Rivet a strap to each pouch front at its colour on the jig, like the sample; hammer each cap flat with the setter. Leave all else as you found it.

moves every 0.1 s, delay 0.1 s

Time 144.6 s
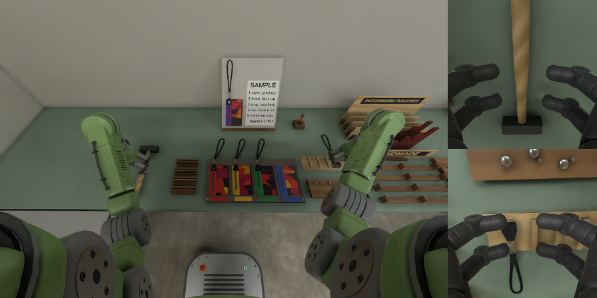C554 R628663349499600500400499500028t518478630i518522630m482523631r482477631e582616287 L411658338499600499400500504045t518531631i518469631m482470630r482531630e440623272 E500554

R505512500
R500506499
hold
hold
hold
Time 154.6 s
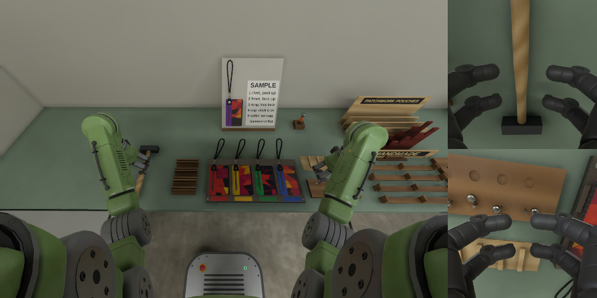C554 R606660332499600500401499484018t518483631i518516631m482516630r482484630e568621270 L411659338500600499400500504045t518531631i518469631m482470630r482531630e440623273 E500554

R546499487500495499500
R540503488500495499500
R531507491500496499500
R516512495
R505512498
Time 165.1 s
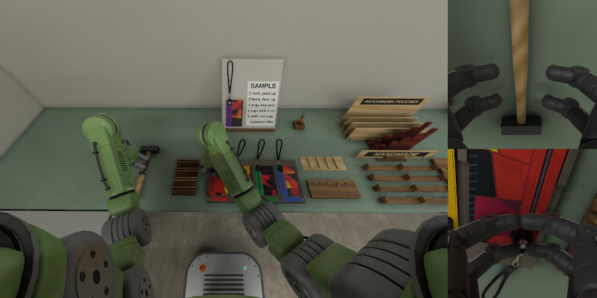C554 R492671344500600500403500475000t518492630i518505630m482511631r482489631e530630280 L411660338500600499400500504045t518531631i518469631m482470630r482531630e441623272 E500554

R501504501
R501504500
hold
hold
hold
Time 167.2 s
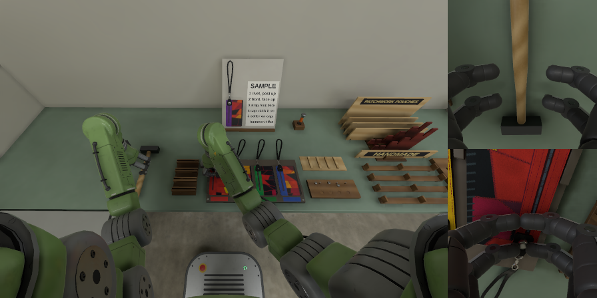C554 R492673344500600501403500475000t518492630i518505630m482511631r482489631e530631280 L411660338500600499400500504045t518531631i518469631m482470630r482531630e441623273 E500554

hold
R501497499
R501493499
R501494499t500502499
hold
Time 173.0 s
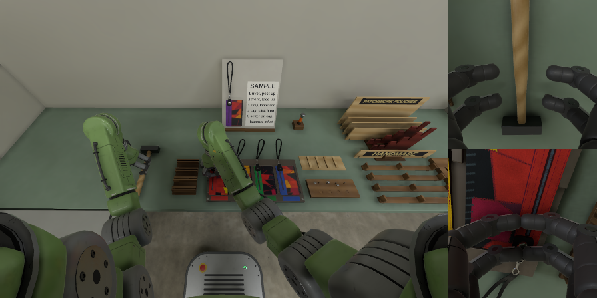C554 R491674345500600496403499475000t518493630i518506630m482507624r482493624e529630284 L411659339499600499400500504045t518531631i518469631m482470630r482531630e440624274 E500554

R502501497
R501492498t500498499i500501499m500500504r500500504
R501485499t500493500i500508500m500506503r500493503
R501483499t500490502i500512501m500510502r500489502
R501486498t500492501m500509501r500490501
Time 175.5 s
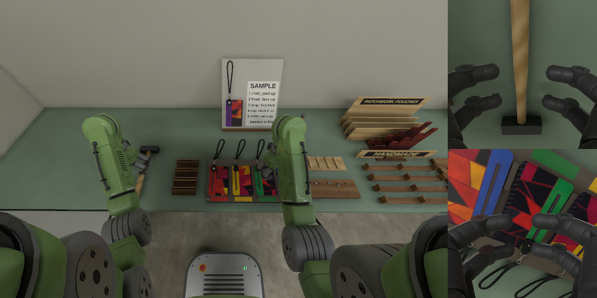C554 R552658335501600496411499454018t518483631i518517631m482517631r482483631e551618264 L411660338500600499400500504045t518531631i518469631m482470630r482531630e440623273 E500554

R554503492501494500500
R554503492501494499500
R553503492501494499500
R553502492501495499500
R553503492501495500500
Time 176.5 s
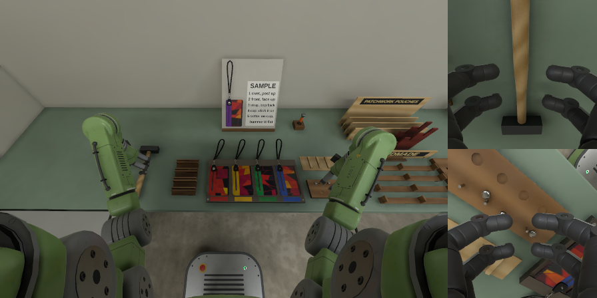C554 R611662327500600499423499436018t518483631i518517631m482517631r482483631e566617266 L411660338500600499400500504045t518531631i518469631m482470630r482531630e440623273 E500554

R541509493501495500500
R526513496
R511515498
R502509499
Re496484497
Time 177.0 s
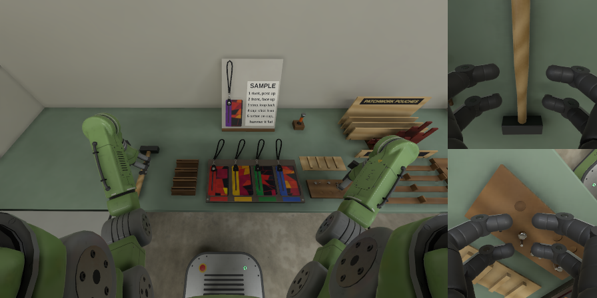C554 R625668325499600500427499432018t518483631i518517631m482517631r482483631e574617269 L411659338499600499400499504045t518531631i518469631m482470630r482531630e440623273 E500554

hold
R499500499
hold
hold
hold
hold
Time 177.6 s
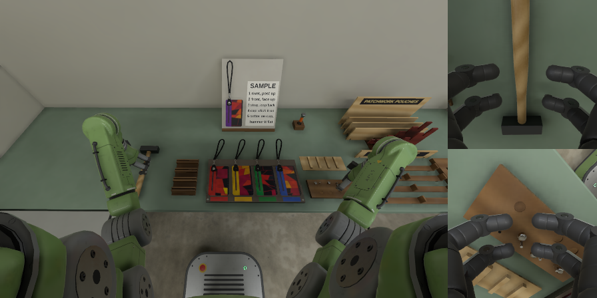C554 R625668325500600500427500432018t518483631i518517631m482517631r482483631e574617269 L411659338499600499400499504045t518531631i518469631m482470630r482531630e440623273 E500554

R499499499
R498499499
hold
hold
hold
R500506500
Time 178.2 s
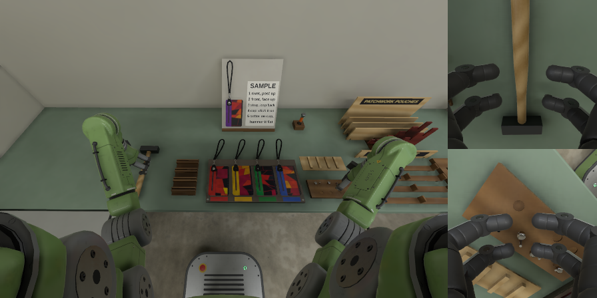C554 R625668325500600500427500432018t518483631i518517631m482517631r482483631e574617269 L411660338499600499400499504045t518531631i518469631m482470630r482531630e440623273 E500554

R500513501
R500514501
R500511500
R500506499
hold
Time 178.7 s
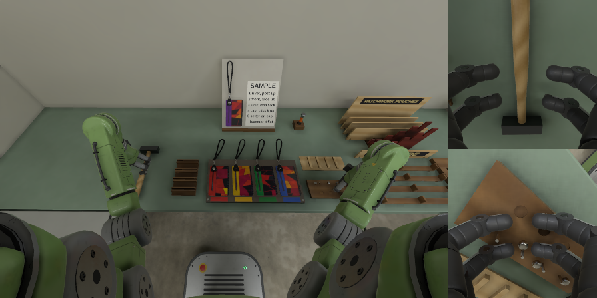C554 R625674326500600500427500432018t518483631i518517631m482517631r482483631e574619269 L411659338499600499400499504045t518531631i518469631m482470630r482531630e440623273 E500554

hold
Rt500503500i500497500m500497500r500503500
Rt500505500i500495500m500495500r500505500
R499500499500499499500i500495500m500495500r500505500
Rt500504500i500495500m500495500r500505500
R500499499500500500500t500503500i500495500m500495500r500505500
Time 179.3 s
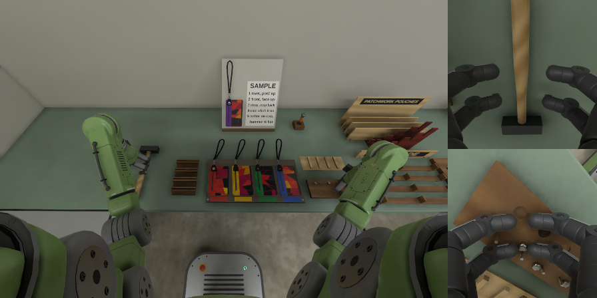C554 R625674326501600500427500431009t518488631i518513631m482513631r482487631e573620268 L411660338499600499400499504045t518531631i518469631m482470630r482531630e440623273 E500554

Rt500503500i500495500m500499500r500501500
R500500499t500503500i500495500m500500499r500500499
Rt500504500i500495500
Rt500504500
Rt500499499i500499499m500499499r500501499
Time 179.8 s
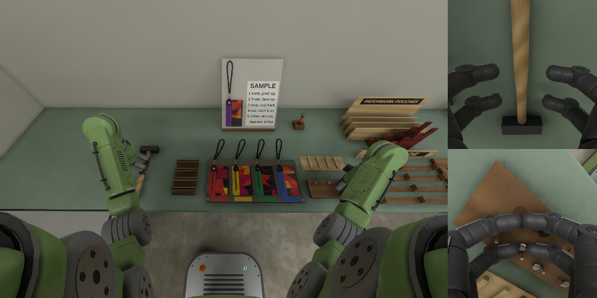C554 R625674326500600500427500432000t518493631i518506631m482512631r482488631e574619269 L411660338499600499400499504045t518531631i518469631m482470630r482531630e440623273 E500554

Rt500501498i500496497m500495498r500505498
Ri500495496m500494497r500506497
Rt500503498
Ri500496498r500505498
Rt500502499m500495498
R500498499
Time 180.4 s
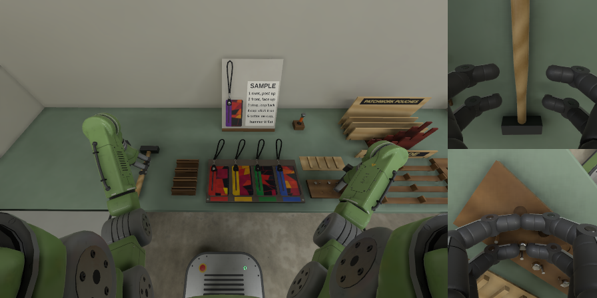C554 R625674326500600500427500432000t518493630i518505630m482511630r482489630e574619269 L411660338499600499400500504045t518531631i518469631m482470630r482531630e440623273 E500554

R500490499
R498480500t500501500i500498499m500497499r500503499
R487474502
R475474503500501500500
R462483505500502500500t500501499
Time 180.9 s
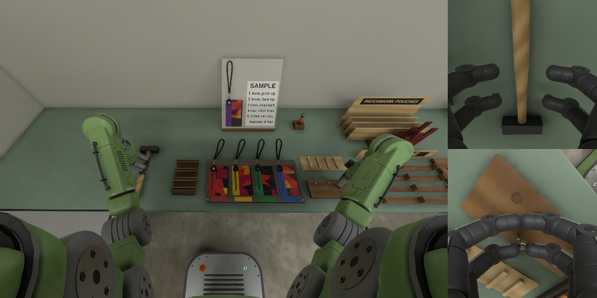C554 R621666326501600500427501432000t518492630i518505630m482511630r482489630e572617268 L411659338499600499400499504045t518531631i518469631m482470630r482531630e440623273 E500554

R452493508500502500500i500498499
R448498509500502501500
R448499508500502501500
R448500508500502501500
R448500508500502501500
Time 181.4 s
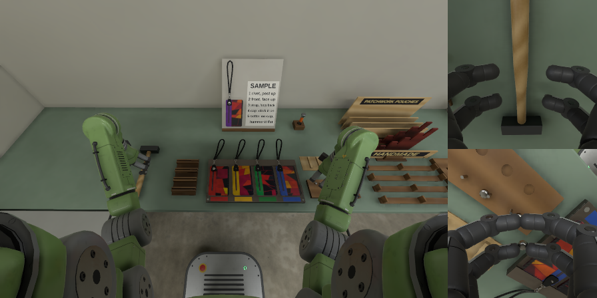C554 R595663331501600500424501435000t518492630i518505630m482511630r482489630e562618264 L411660338499600499400499504045t518531631i518469631m482470630r482531630e440623273 E500554

R448499508500502501500
R448499508500502501500
R448499508500502501500
R449499509500502501500
R449499509500502501500
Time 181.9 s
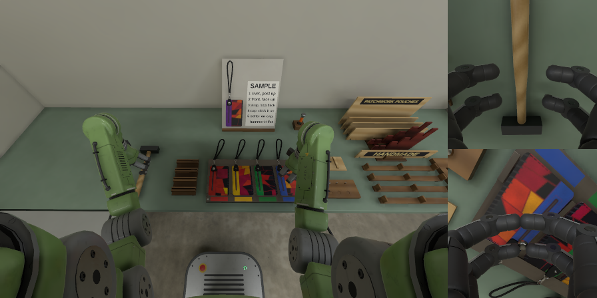C554 R567662335501600500422501438000t518492630i518505630m482511630r482489630e555620262 L411660338499600499400499504045t518531631i518469631m482470630r482531630e440623273 E500554

R448499508500502501500
R449499508500502501500
R449499508500502501500
R449499509501502501500
R450499509501502501500
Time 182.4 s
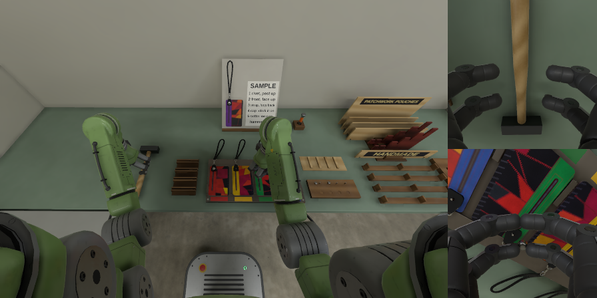C554 R538662340501600500419501441000t518492630i518505630m482511630r482489630e549621266 L411660338499600499400499504045t518531631i518469631m482470630r482531630e440623273 E500554

R453501507500502501500
R459504506500502501500e486499513
R475509504
R490512502
R499509500
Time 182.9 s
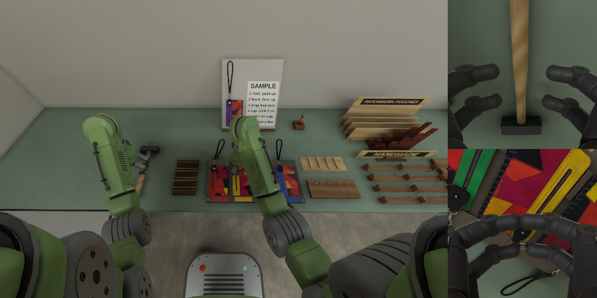C554 R518665343501600500418501443000t518492630i518505630m482511630r482489630e542622273 L412660338500600499400500504045t518531631i518469631m482470630r482531630e441624272 E500554

hold
hold
hold
hold
hold
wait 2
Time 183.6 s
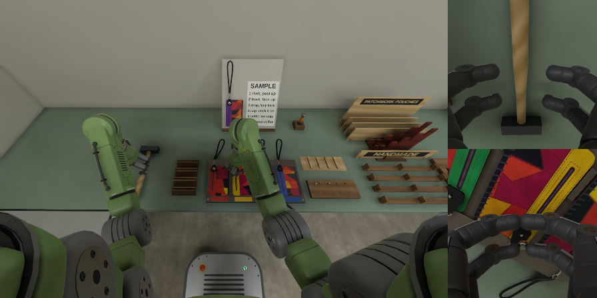C554 R518667344500600500418500443000t518492630i518505630m482511630r482489630e542623273 L411660338500600499400500504045t518531631i518469631m482470630r482531630e441624272 E500554

R502499499
hold
R501500499
hold
hold
hold
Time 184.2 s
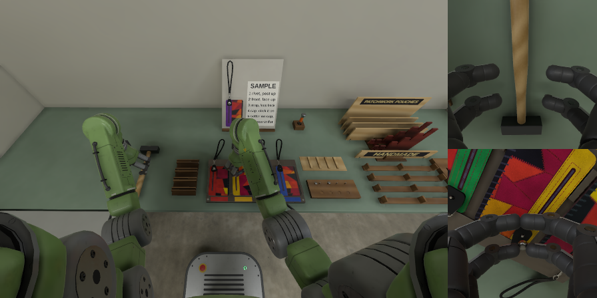C554 R518667344500600500418500443000t518492630i518505630m482511630r482489630e542624273 L411660338500600499400500504045t518531631i518469631m482470630r482531630e441624273 E500554

R500506500
R499513501
R500514501
R501511500
R500505499
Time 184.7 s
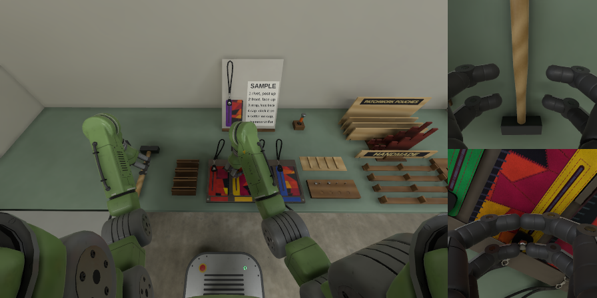C554 R518672344500600500418500443000t518492630i518505630m482511630r482489630e542625273 L411660338500600499400500504045t518531631i518469631m482470630r482531630e441624272 E500554

hold
hold
hold
hold
Rt500499500i500501500m500499499r500501499
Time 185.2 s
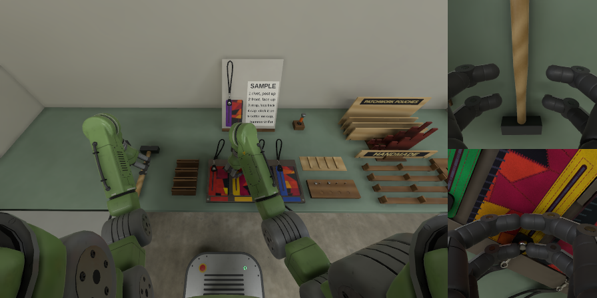C554 R517673344500600500418500443000t518492630i518505630m482511630r482489630e542626273 L411660338500600499400500504045t518531631i518469631m482470630r482531630e441624273 E500554

Rt500495500i500506500m500502500r500498500
Rt500493500i500510500m500504500r500496500
R501500499i500509501m500505501r500495501
hold
Rm500501500
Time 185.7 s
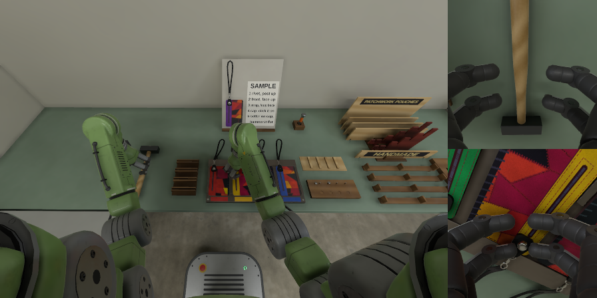C554 R518673344500600500418500443013t518485630i518514630m482515631r482485630e542626273 L411660338500600499400500504045t518531631i518469631m482470630r482531630e441624272 E500554

Ri500501500
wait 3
R501495499497500498500
R501491499493501496500t500503501i500497500m500497500r500503500
R501493500495501497500t500505501i500495500m500495500r500505500
Ri500495500m500495500r500505500
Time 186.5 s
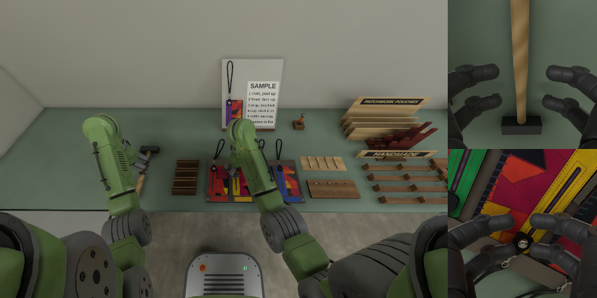C554 R518671344504600494417500444012t518486631i518514631m482514631r482485631e541623276 L411660338500600499400500504045t518531631i518469631m482470630r482531630e441624273 E500554

Rt500504500i500495500m500495500r500505500
Rt500504500i500495500m500495500r500505500
Rt500504500i500495500m500495500r500505500
Rt500504500i500495500m500495500r500505500
Rt500501498i500497498m500497498r500503498
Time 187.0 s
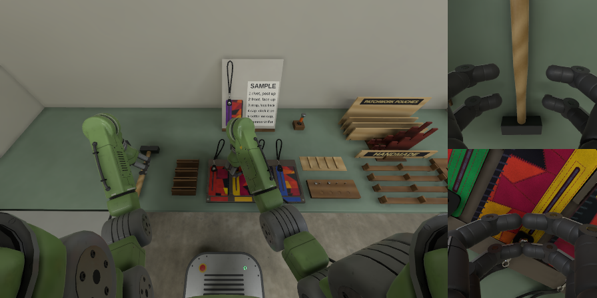C554 R518671344504600494417500444000t518493631i518507631m482507631r482493631e540623276 L411660338500600499400500504045t518531631i518469631m482470630r482531630e441624273 E500554

Rt500509494i500486491m500486491r500514491
R501503498t500506496i500490494m500490494r500510494
R501508498t500502499i500497499m500497499r500503499
R501510498t500501499i500498499
R502513496t500501499
R502517496t500501499m500498500r500503500
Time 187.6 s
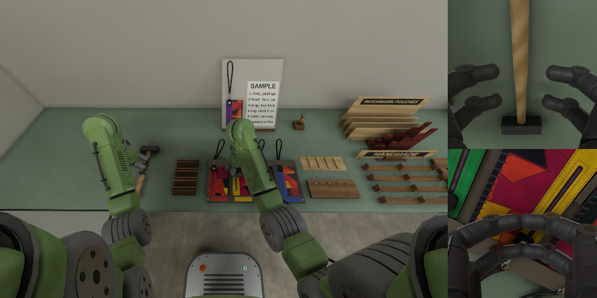C554 R518672344504600495417500444000t518493630i518506630m482505629r482494629e541624276 L411660338500600499400500504045t518531631i518469631m482470630r482531630e441624273 E500554

R502520496498500499500
R502521495r500503502
R502523495i500498499
Rr500503503
R503520495
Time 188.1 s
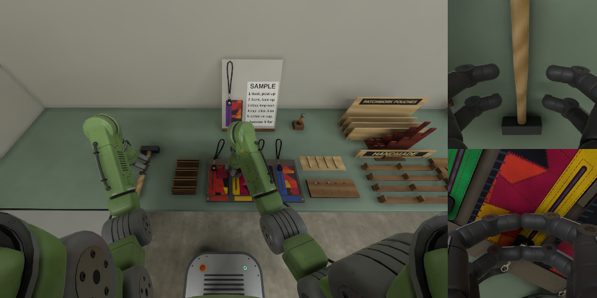C554 R518674346503600497417501444000t518493630i518506630m482506624r482492625e541626277 L411660339500600499400500504045t518531631i518469631m482470630r482531630e440624274 E500554

R502511496t500501499
R501501498
R501492499t500498499i500502499m500502505r500500504
R501485499t500493500i500508500m500509504r500493503
R500483499t500490501i500512501m500512502r500490502
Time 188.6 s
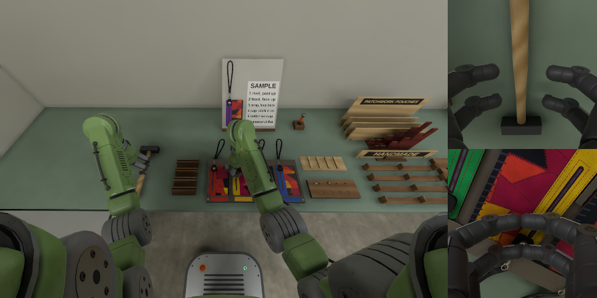C554 R518672344504600494417500444000t518492630i518506630m482506629r482493629e541624276 L411660338500600499400500503045t518531631i518469631m482470630r482531630e441623273 E500554

R500486498t500492501i500510501m500510501r500491501
R501492499t500496500
hold
hold
Rt500501500i500499500m500499500
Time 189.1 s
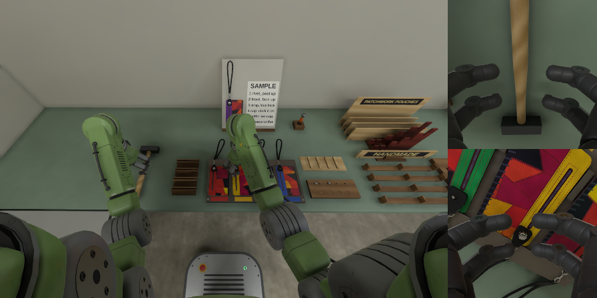C554 R518666344504600494417500444019t518482631i518517631m482518631r482483631e540620277 L411660338500600499400500503045t518531631i518469631m482470630r482531630e441623273 E500554

R501498499t500501500i500499500
R501489498r500501500
R503480498500499500500
R513476496500496500500
R527478494500493501500
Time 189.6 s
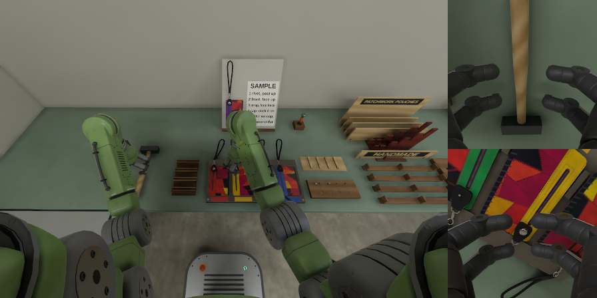C554 R518662344504600494418500443018t518483630i518517631m482517631r482483631e540618277 L411660338500600499400500504045t518531631i518469631m482470630r482531630e441623272 E500554

R541488492501491501500
R550499491501488501500
R553504490500487501500
R553504490500487500500
R553504490501487500500
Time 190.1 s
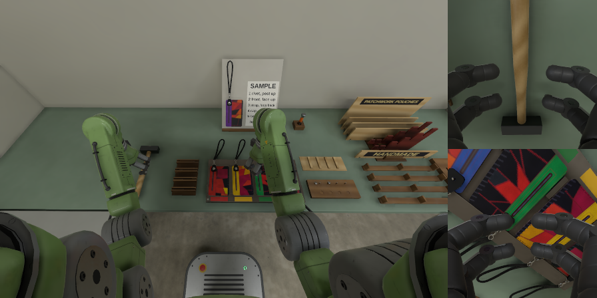C554 R540657340503600496430499429018t518483630i518517631m482517631r482483631e548615269 L411660338500600499400500504045t518531631i518469631m482470630r482531630e440623273 E500554

R553504490501487501500
R553504490501487501500e511494490 Le500501501
R553505490501486500500e510496493
R553505490501487500500e510499496
R552504490501487500500e511498499 Le500501501
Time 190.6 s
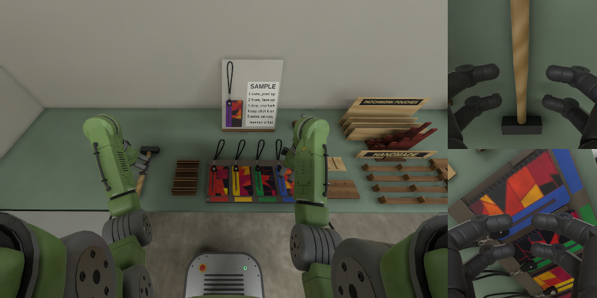C554 R569660336502600498450499413018t518483630i518517631m482517631r482483631e555614263 L411660338500600499400500504045t518531631i518469631m482470630r482531630e440624273 E500554

R553503490501487500500
R552504491501487500500
R547507491501488500500
R540510492501490500500
R525514495500494500500
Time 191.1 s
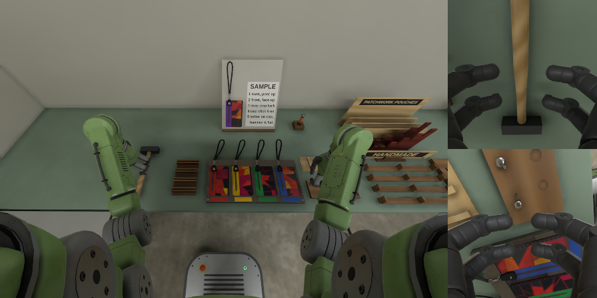C554 R597663331500600500472500404018t518483630i518517631m482517631r482483631e562613263 L411660338500600499400500504045t518531631i518469631m482470630r482531630e440625273 E500554

R510515498500497499500
R502510499
hold
hold
hold
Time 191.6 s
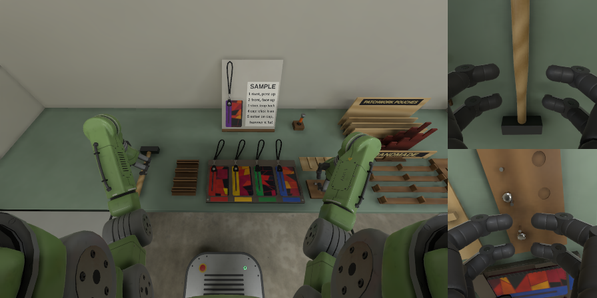C554 R604669330500600500478500402018t518483630i518517631m482517631r482483631e564615264 L411660338499600499400500504045t518531631i518469631m482470630r482531630e440625273 E500554

hold
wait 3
R499500499
hold
hold
R500499499
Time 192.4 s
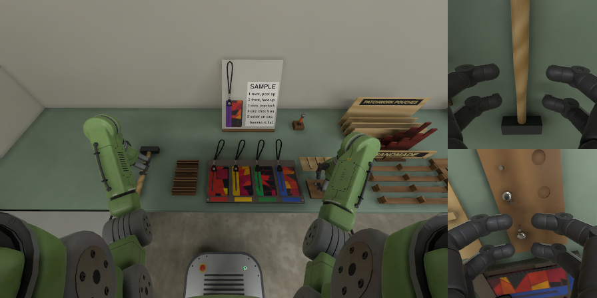C554 R604669330500600500478500402018t518483630i518517631m482517631r482483631e564616264 L411660338499600499400500504045t518531631i518469631m482470630r482531630e440625273 E500554

hold
R500503499
R500511500
R500515501
R499513500
R500509499
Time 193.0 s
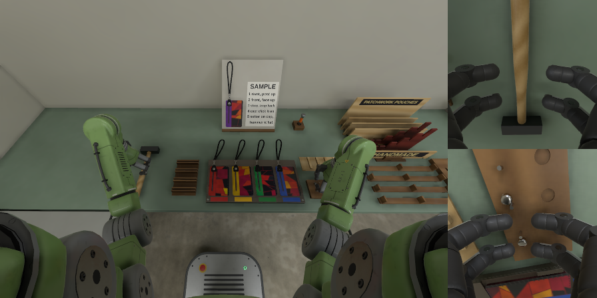C554 R604674330500600500478500402018t518483630i518517631m482517631r482483631e564617264 L411660338499600499400500504045t518531631i518469631m482470630r482531630e440625273 E500554

R500504499
hold
Rt500502500i500497500m500497500r500503500
Rt500505500i500495500m500495500r500505500
Ri500495500m500495500r500505500
Rt500504500i500495500m500495500r500505500
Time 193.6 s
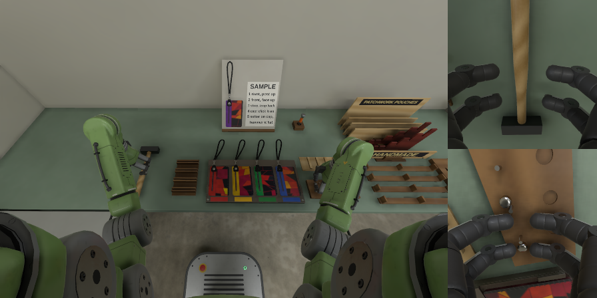C554 R604675330500600500478500402013t518485630i518515631m482514631r482486631e564618264 L411660338499600499400500504045t518531631i518469631m482470630r482531630e440625273 E500554

Rt500503500i500495500m500495500r500505500
Rt500503500i500495500m500500499r500500499
Rt500504500i500495500m500500499r500500499
Rt500504500i500495500
Rt500504500i500497500
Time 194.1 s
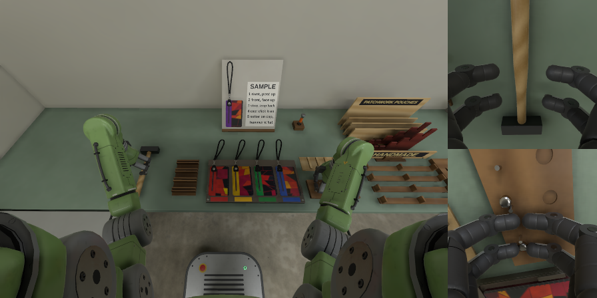C554 R604675330500600500478500402000t518491631i518507631m482512631r482488631e564618264 L411660338499600499400500504045t518531631i518469631m482470630r482531630e440625273 E500554

Rt500500499i500499499m500499499
Rt500501498i500496497m500496498r500504498
Rt500502497i500495496m500495497r500505497
Ri500495497m500495498r500505498
Rt500502499r500505498
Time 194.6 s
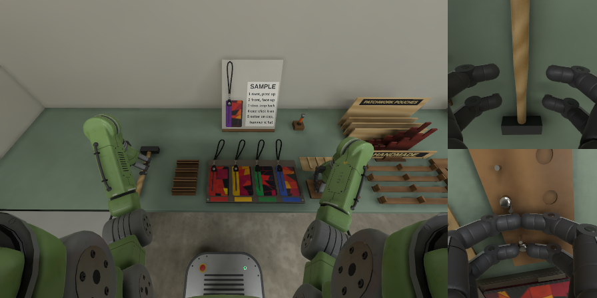C554 R604675330500600500478500402000t518493630i518505630m482511630r482489630e564618264 L411660338499600499400500504045t518531631i518469631m482470630r482531630e440625273 E500554

Rt500503499i500495498m500495498r500506498
Ri500494497m500494497r500506497
Rt500504498m500493497r500507497
Rt500504497i500493495m500492496r500508496
R500499499t500502499i500495498m500495498r500505498
R500491499t500500499i500499499m500497499r500502499
R499481500500501500500
R489475502500504500500t500500499
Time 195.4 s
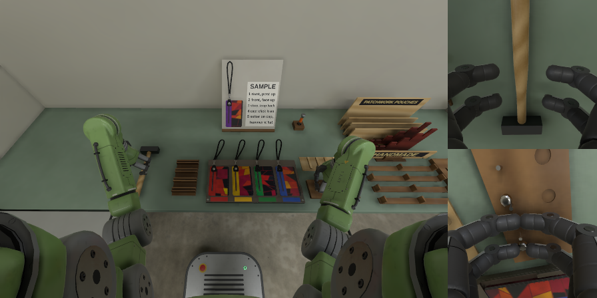C554 R604673330500600500478500402000t518492630i518505630m482511630r482489630e564618264 L411660338499600499400499504045t518531631i518469631m482470630r482531630e440625273 E500554

R477473504500508500500
R464481507500513500500t500501500r500503499
R454492510500516500500
R449498511500517501500
R448498511500518501500
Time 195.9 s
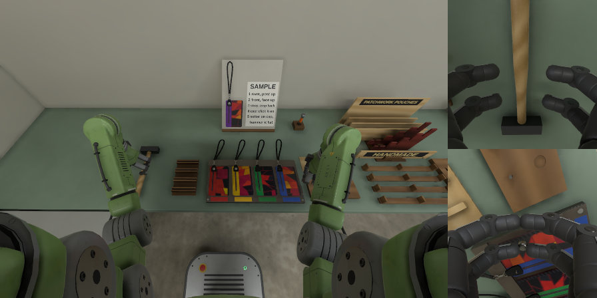C554 R586664334501600500458501409000t518492630i518505630m482511630r482489630e560616263 L411660338499600499400499504045t518531631i518469631m482470630r482531630e440625273 E500554

R449498511500518501500t500502499i500498499
R449498511500518501500
R449499511500518501500
R449498511500518501500
R453500510500517500500
